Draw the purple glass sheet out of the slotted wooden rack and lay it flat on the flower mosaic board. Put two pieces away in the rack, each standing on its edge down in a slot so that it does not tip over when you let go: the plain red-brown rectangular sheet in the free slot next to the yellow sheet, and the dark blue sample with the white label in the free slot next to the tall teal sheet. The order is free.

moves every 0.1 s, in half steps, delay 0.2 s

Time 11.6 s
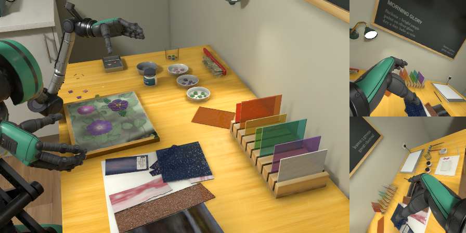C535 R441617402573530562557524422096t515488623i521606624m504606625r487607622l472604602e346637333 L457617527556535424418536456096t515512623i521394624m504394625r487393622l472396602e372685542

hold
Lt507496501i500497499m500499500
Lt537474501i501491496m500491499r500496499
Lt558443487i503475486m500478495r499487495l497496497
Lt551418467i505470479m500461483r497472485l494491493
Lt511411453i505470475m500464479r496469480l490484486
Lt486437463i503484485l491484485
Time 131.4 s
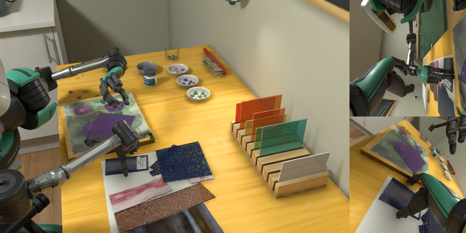C535 R455700473499600503484497599093t515493624i524600625m506601625r490540566l479539560e401653392 L452660503554546430558541571034t515477624i524429625m506429625r490460566l479461559e365671562

hold
hold
hold
hold
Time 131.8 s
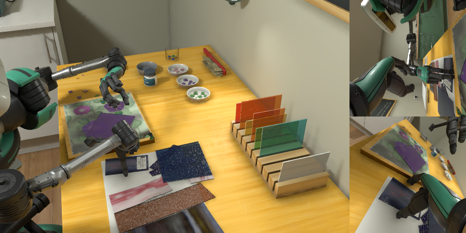C535 R455700473500600503484497599093t515493624i524600625m506600625r490540566l479539560e401653392 L452660503554546430558541571034t515477624i524429625m506429625r490460566l479461559e365671562

Rt500503500i500498500m500498500
Rt500507500i500495500m500495500
Ri500495500
Rt500507500i500495500m500495500
Rt500507500i500495500m500495500
Rt500508501i500495500m500495500
Rt500502501i500495500m500495500
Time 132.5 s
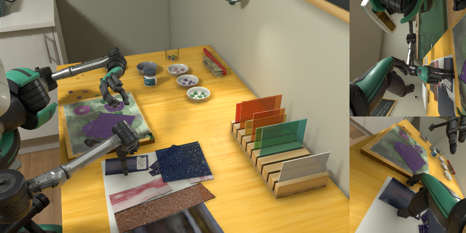C535 R455700473500600503484497599082t515498624i524595625m506595625r490540566l479539560e401653392 L452660503554546430558541571034t515477624i524429625m506429625r490460566l479461559e365671562

Ri500495500m500495500
Ri500495500m500495500
Rt500499500i500495500m500495500
R500500500i500495500m500495500
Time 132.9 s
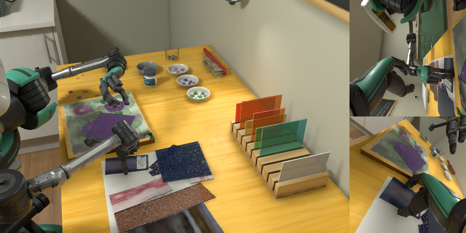C535 R455699473500600503484497599072t515500625i524587625m506588625r490540566l479539560e401653392 L452660503554546430558541571034t515477624i524429625m506429625r490460566l479461559e365671562

Ri500495500m500495500
Ri500495500m500495500
Ri500495500m500495500
R499502498i500495500m500495500
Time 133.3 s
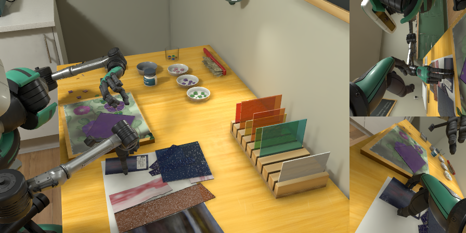C535 R455699473500600503484497599068t515499625i524582625m506584625r490540566l479539560e401653392 L452661503554546430558541571034t515477624i524429625m506429625r490460566l479461559e365671562

Ri500495500m501500500
R500502500i500499500m500499500
Rt500509501i500497499m500497499r500501498l500500499
Rr500500497l500500498
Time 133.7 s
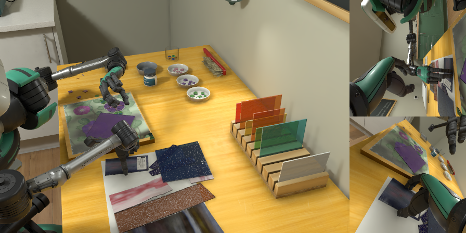C535 R455699473499600503484497599066t515498624i524578626m506580625r490540566l479539560e401653392 L452660503554546430558541571034t515477624i524429625m506429625r490460566l479461559e365671562

Rr500500497l500500497
Rr500500497
Rt500507500i499497500m500497500l501501498
R500502500t501507500i499497500m500497500r500501498
Rt501508500i500496500m500496500r500501498l500501498
